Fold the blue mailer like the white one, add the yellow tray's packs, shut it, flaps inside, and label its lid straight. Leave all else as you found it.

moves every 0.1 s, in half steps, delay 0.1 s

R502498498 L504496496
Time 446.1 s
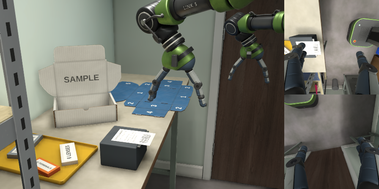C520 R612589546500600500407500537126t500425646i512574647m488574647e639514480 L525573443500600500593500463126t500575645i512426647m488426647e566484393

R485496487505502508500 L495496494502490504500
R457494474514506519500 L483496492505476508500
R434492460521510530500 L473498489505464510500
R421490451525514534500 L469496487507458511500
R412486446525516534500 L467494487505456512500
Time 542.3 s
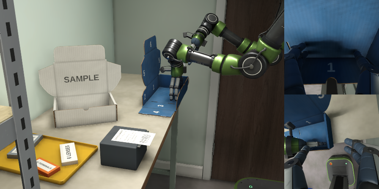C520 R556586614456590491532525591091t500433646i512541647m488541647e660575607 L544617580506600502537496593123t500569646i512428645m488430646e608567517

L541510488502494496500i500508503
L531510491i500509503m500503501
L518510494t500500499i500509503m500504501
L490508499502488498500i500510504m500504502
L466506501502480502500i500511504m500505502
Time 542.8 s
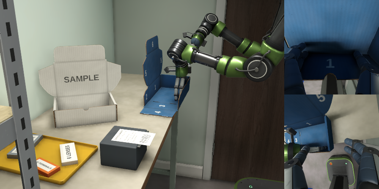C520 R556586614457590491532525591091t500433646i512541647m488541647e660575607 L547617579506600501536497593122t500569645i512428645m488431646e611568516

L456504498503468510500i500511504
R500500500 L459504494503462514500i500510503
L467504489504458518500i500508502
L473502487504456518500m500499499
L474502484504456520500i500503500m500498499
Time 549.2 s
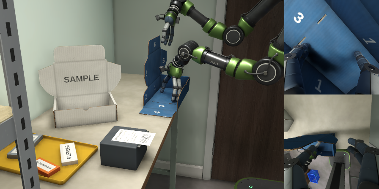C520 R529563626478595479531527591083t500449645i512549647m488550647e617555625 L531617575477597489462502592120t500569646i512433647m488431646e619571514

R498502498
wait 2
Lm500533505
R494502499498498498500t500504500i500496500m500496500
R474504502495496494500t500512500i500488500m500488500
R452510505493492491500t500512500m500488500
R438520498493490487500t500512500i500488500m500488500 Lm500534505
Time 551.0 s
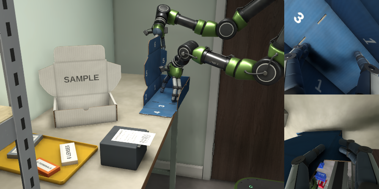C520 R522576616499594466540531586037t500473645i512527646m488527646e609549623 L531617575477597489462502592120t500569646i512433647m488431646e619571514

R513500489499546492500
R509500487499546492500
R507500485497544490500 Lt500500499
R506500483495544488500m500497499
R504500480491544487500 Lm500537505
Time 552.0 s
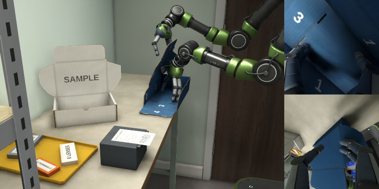C520 R524576610493589454586529543038t500471645i512528646m488525645e621559618 L531617575476597490462501592120t500569645i512433647m488431646e619571513

R496512460458508484500m500502501 Lt500499501
R497512466469506489500m500502501
Rm500507502 Lm500539504
Rm500509502 Lt500498501
Rm500511502 Lm500539504
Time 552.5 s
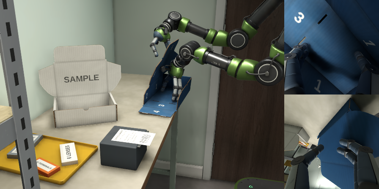C520 R523576604497577436590530532036t500471645i512528646m488521645e620559619 L531616575475596490463500593121t500570645i512433647m488431646e620572513

Rm500512502 Lm500539504
Rm500513502 Lt500497501
R499508490498500498500t500508500i500492500m500496501 Lm500540504
R495508486495500494500t500512500i500489500m500492501
R489508485491500493500t500512500i500489500m500491501
R485506487489500491500t500505500i500491500m500496500
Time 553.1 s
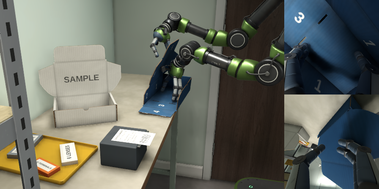C520 R523577603499575434590529532022t500479646i512521646m488516646e619558619 L531616575476596489462501593120t500569645i512433647m488431646e619571513

R485504491491500493500t500505500i500496500m500498500 Lt500497501m500540504
Rt500501500i500501500
R496500496498500498500t500505498i500499499m500497499 Lm500541504
Rt500508497i500495498m500495498
Rt500509497i500493498m500495498
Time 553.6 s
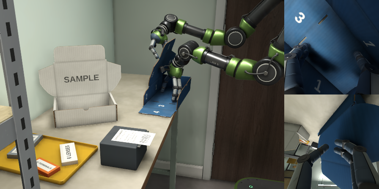C520 R521577602502572431591527531010t500486645i512516646m488511646e617556620 L531617575477597489462502592118t500568646i512433647m488431646e619571513

Rt500506498 Lt500499501
Rt500495503i500501502m500506503 Lt500499500
Rt500493503m500508503
Rm500510504 Lt500500499m500542504
Rm500509503
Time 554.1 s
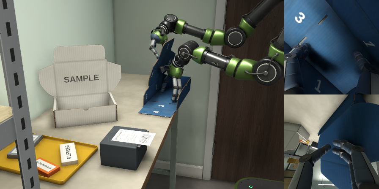C520 R521577602502572431591527531007t500487645i512513647m488510646e617556620 L531617575478597489462501592118t500568646i512433647m488432646e619571513

R500502500
Rm500506501 Lt500500501
hold
Lt500500501
Rm500503500
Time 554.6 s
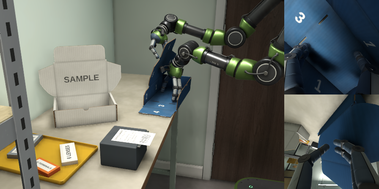C520 R521577602502572431591527531011t500486645i512513647m488515647e617556620 L531617575478597489462501592119t500568646i512433647m488432646e619571513

R496502500t500496500i500504500m500507500 Lt500501500
R479502510502494500500t500487500i500513500m500517500
R462498520506488501500t500480500i500520500m500524499
R456494528513480507500t500479500i500522500m500529498
R463492532517474512500m500528497
R477490532522470520500m500521497 Lt500500499
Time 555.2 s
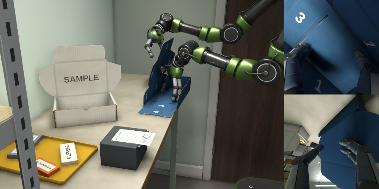C520 R516577605506575434588527539054t500465646i512533647m488539646e608548623 L531617575478597489462502592119t500569646i512433647m488432647e619571514

R491490529524470522500
R498490526524470524500i500501500m500504499 Lm500542503
R500492526524470524500m500493502
R500492526524470524500m500487503
R502492526524470524500m500487503
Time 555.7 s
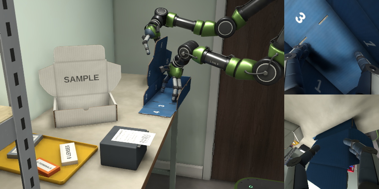C520 R514575612505586450571532563066t500461646i512538647m488550645e604544625 L531617574478597489462502592119t500569645i512433647m488432647e619571514

R505490528523470526500m500491501
R509488531523470526500
R517484535521472528500
R524480540519472530500
R530478543517474533500m500499500 Lm500542504
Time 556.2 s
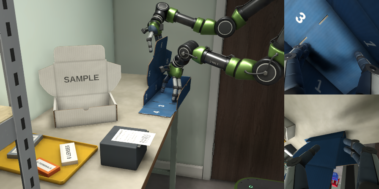C520 R516572620496594466549532581061t500461646i512538647m488539646e607546626 L531617574478597488462502592119t500569645i512433647m488432647e619571514

R532476543515474533500
R534480537513474533500
R535484527509474533500
R533490513505472534500
R534494501503472534500 Lm500542504
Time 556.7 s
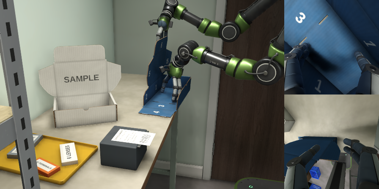C520 R523568628478594473523532592061t500461646i512538647m488539646e614552627 L531617575478597489462502592119t500569645i512433647m488432647e619571514

R534498495501470534500
R533500491499472532500
R523500492498480522500
hold
hold
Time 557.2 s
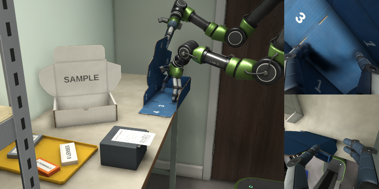C520 R530567627462587467498534594061t500461646i512538647m488539646e621558627 L531617575478597489462502592119t500569645i512433647m488432647e619571514

hold
hold
R519508484499492512500
R533516471496486522500
R526534457498482520500
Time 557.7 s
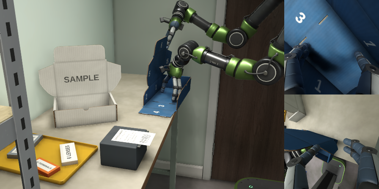C520 R532568625459584465491535593061t500461646i512538647m488539646e625560626 L531617575478597488462502592119t500569645i512433647m488432647e619571514

R499546452501484508500
R480552456501494494500
R471550469502506484500
R480536480500520484500
R491520487501532486500 Lm500541504
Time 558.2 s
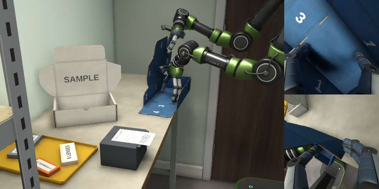C520 R530577617461585464491535593061t500461646i512538647m488539646e626562622 L531617574478597489462502592119t500569645i512433647m488432647e619571514

R503508488499540490500
R509498489499544492500
R511498489499546494500
R511498487499546494500 Lm500541503
R510500483499544494500
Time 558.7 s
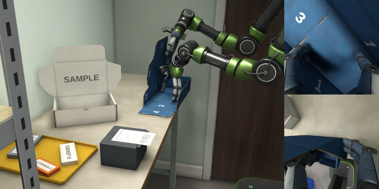C520 R532578615457588477523535591061t500461646i512538647m488539646e634567616 L531617575478597489462502592119t500569645i512433647m488432647e619571514

R508500479500544496500
R508500477500544496500
R505500471500544498500m500498500
R505500465498544498500
R502500458498540498500t500499500
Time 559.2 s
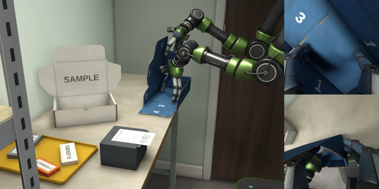C520 R534578611455589491552534578061t500461645i512538647m488540647e643571610 L531617574478597489462502592119t500569645i512433647m488432647e619571514

R495500450498528498500m500496500 Lt500500501
R491500449
R487498451496502502500 Lt500499501
R488496457494496505500m500495500
R489498471
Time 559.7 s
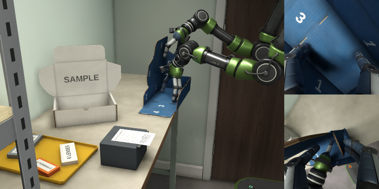C520 R533577601453588494560536571062t500460645i512538647m488540647e645572606 L531617574478597489462502592119t500569646i512433647m488433647e619571514

R495500488498496502500
R504500518500492500500
R512500545504488498500
R520492564504480496500 Lm500540504
R523480572503474494500
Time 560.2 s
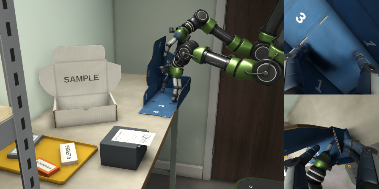C520 R534576605454588492555536576060t500460645i512539647m488537647e645572608 L531617574478597489462502592119t500569646i512433647m488433647e619571514

R523466574501472492500
R521456574501470490500m500500499
R511456577498474484500m500502500 Lm500539504
R497460577496480476500
R466476564493488469500m500502500
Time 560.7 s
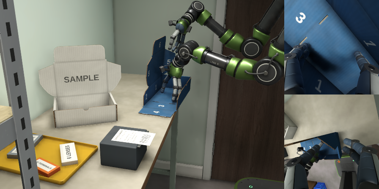C520 R539568621465592483541532585060t500460645i512539647m488537647e634567618 L531617574478597489462502592119t500569646i512433647m488433647e619571514

R442488546491492465500
R448496523491496473500
hold
R490500501
Lt500501499
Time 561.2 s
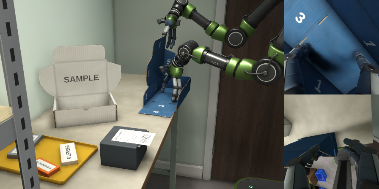C520 R531567627481595477544529585061t500460645i512539647m488538646e620557625 L531617575478597489462502592119t500568646i512433647m488432647e619571514

hold
R498502498 Lm500539503
R495508494496506496500t500508500i500492500m500495500
R493516489489518489500t500510500i500490500
R488524483482528484500t500505500i500495500m500495500
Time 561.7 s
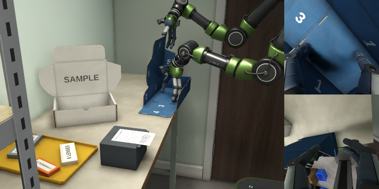C520 R531567626482595475547530583051t500466646i512533647m488535646e620557624 L531617575478597489462502592120t500569645i512433647m488432647e619571514

R486528481480532480500t500505500i500495500m500495500
R488528479480534480500m500495500
R490528477480536482500t500501500i500498500m500499500
R493528471482538484500t500505499i500496499m500497500
R497526466487542487500t500501500i500499500
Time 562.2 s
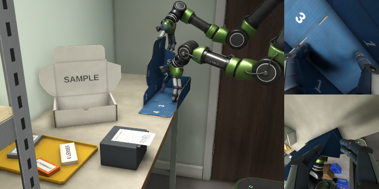C520 R529573622488593465571533562042t500470645i512529647m488531647e622559622 L531617575478597489462502592120t500569645i512433647m488432646e619571514

R501524464493542491500 Lm500539504
R504520461495544492500t500498500i500501500
R502518460491542491500t500499500
R500514460481538492500
R494512458473526491500
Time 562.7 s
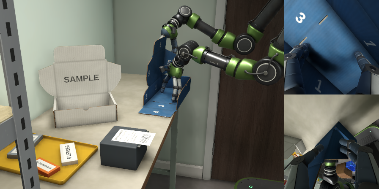C520 R529577614484591462589530535041t500471645i512528647m488529647e630565616 L531617574478597489462502592119t500569645i512433647m488432647e619571514

R488510457467510489500
R481508454465496487500
R477504452464486483500
R480500460472484485500m500498500
R488500475
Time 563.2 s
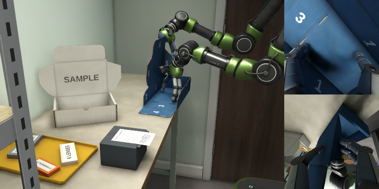C520 R527578604493581441592528528042t500471645i512529647m488530647e625562617 L531617575478597489462502592120t500569645i512433647m488432646e619571514

R495500488494494497500m500497500
hold
Ri500498500 Lt500499500
hold
R496502498t500504499i500496499m500496499
R485500495494498499500t500513497i500490498m500489498
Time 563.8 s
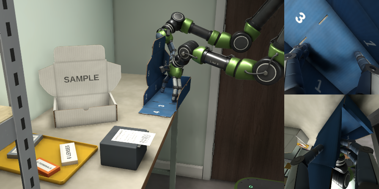C520 R526578603496579439591528530042t500470645i512530647m488529647e624561617 L531617575478597489462502592119t500569645i512433647m488432646e619571514

R477498492490498497500t500521493i500483495m500483495
R479498494t500521492i500481495m500483495
Rt500518494i500480494m500485496
Rt500511497i500482495m500490498
Ri500482494
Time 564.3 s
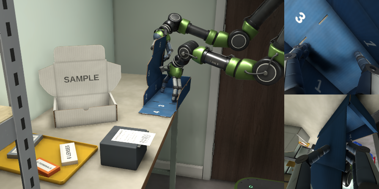C520 R523578602498576435592528529009t500489640i512520645m488510642e621559618 L531617574478597489462502592119t500568645i512433647m488432646e619571514

Rt500510497i500479493m500493498
R498500498m500492498
R502496502502496502500t500506498i500489497m500496499
R509488511508492503500t500500499i500501500m500501500
R514484521515486509500t500499500i500502500m500502500
R515482529523482514500t500498499i500503499m500504499
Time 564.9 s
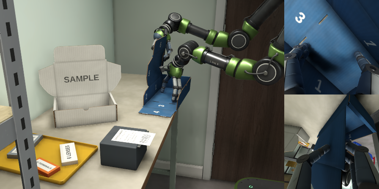C520 R524577602498578437591528532011t500487642i512520646m488509643e621559619 L531617574478597489462502592119t500569645i512433647m488432647e619571513

R513488529526476518500t500497500i500503499m500505500 Lt500500501
R509490527526470520500t500491501i500508500m500513501
R504492526522468520500t500478502i500518500m500523502
R500492526520466520500t500466502i500525500m500537501
R499490528516464521500t500465501i500528500m500538500 Lm500539505
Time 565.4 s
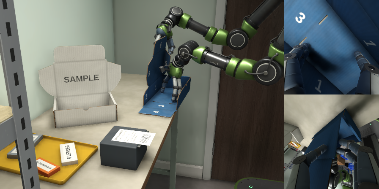C520 R527574609498587451578532554042t500471644i512534646m488527645e619558620 L531617575478597489462502592119t500569646i512433647m488432647e619571514

R495486535516464523500t500475501i500521501m500526501
R499476548518468522500t500488500i500511500m500512500 Lt500500499
R506466564524474522500i500504500m500503501
R517456575530480521500 L502528498m500539504
R525450576536484521500 L504528498513500507500
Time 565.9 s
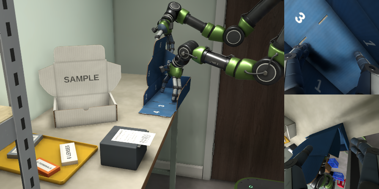C520 R527569620493593464557534575100t500441645i512557647m488558646e616554625 L531617575478597489462502592119t500568645i512433647m488432647e619571514

R544458556536492519500 L508528497513498507500
R568474522534504517500 L512528497515496507500
R593492483531516513500 L514528497515494507500
R606506454527524511500 L518528496515494507500
R602522434525526510500 L520528498515492507500
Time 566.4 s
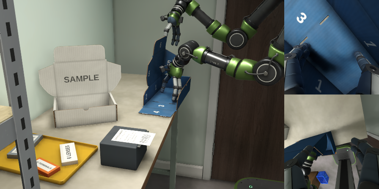C520 R540563627480597489554521582100t500441645i512558647m488558647e628564620 L531616574477597488460502592117t500569645i512433647m488435648e620572513

R589542423523526506500 L522530498515490505500m500534503
R564546434516520502500 L518532498m500530503
R534532461510512499500 Lm500525502
Lm500521502
Lm500517503
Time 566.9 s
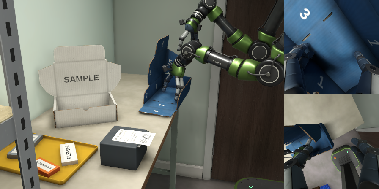C520 R555570615476597505565512575100t500441645i512558647m488558647e645572609 L534616574478597488458501591112t500569645i512433647m488446649e621572512

R498502500 Lm500514503
Lt500500501m500512503
L504534498t500503501i500497500m500508504
L496528498t500507501i500493500m500502504
L488518499t500508500m500500504
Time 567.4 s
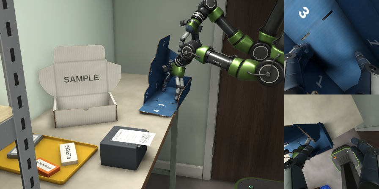C520 R555570615476597505565512575100t500441645i512558647m488558647e645572609 L533616574478597489457500590116t500570646i512431647m488443650e621572513

L484494498511500507500t500505499m500498502
L483468494509504509500t500500499m500496501
L493444491509518513500m500495499
L509428489506532516500t500499500m500490497
L519434488502542516500m500490496
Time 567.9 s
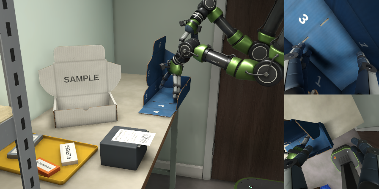C520 R554571615477597505565512575100t500441645i512558647m488558647e645572609 L530610574474596493462496592126t500575645i512426647m488435651e622573511

L521444484500544516500m500492496
L515450472498544516500
L512458455498540516500
L501472424495522515500
L492490392495504513500
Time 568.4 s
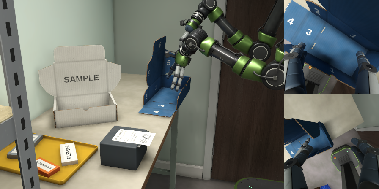C520 R555571615477597505565512575100t500441645i512558647m488558647e645572609 L534598569462592503493494600126t500575645i512426647m488426647e627574505

L486500373495490511500
L483504365495486511500
L483506365495484511500
L479508365493484511500
L464512377493488509500
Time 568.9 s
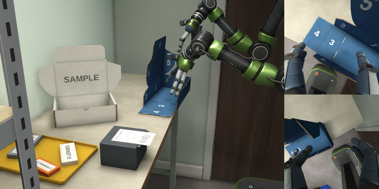C520 R555570615476597505565512575100t500441645i512558647m488558647e645572609 L530598541454589497487496599126t500575646i512426647m488426647e636576498

L445516389495492507500
L419524411494496505500
L397532433494500503500
L388544461494506499500
L394556480492508497500
